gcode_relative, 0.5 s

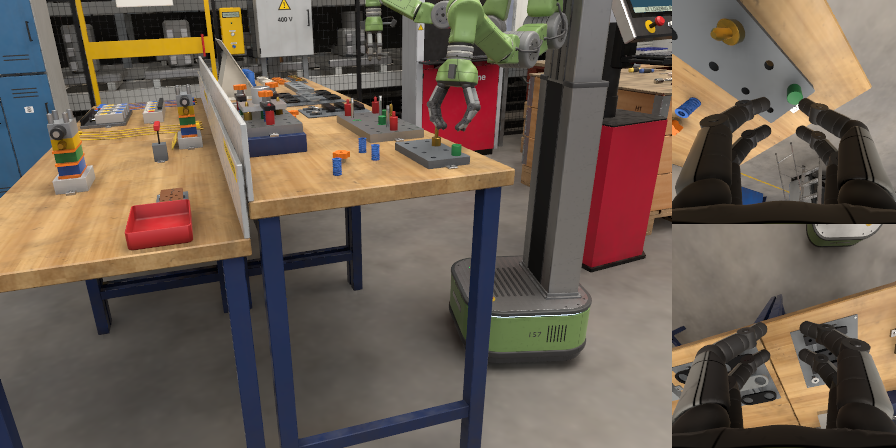R 511 -406 1071, 0 0 -100, 0 100 0, 36, tips 18 -26 146, 18 26 147, -18 26 147, -18 -26 147. L 395 541 974, 11 16 -98, -87 50 -2, 31, tips 18 23 147, 18 -23 147, -18 -23 147, -18 23 146. Base. Camera 666 1796 1225, 1 -93 -37, -100 0 -4

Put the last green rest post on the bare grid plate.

T1 G91 G1 X0.0 Y0.5 Z0.2 A0.0 B0.0 C0.0 S35.4
T2 G91 G1 X-5.5 Y17.0 Z-10.7 A0.2 B0.7 C0.4 S30.8
